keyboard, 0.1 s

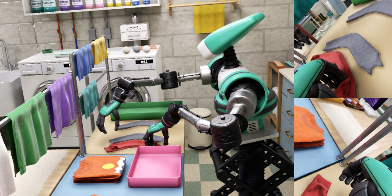R -215 584 1476, 0 100 0, -90 0 -43, 40, tips 15 20 124, 21 74 125, 4 75 125, -12 74 122, -27 76 109. L 0 658 1430, -7 100 4, 85 8 -52, 49, tips 14 -13 124, 21 -77 125, 4 -77 126, -13 -78 121, -28 -79 109. Base. Camera 675, -2 29 96, 100 8 0

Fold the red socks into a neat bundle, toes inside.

R> d2 r2 w13 x6 thumb 0 1 0 L> a2 w1 x10 index 0 2 0 middle 0 2 0 ring 0 2 0 little 0 2 0
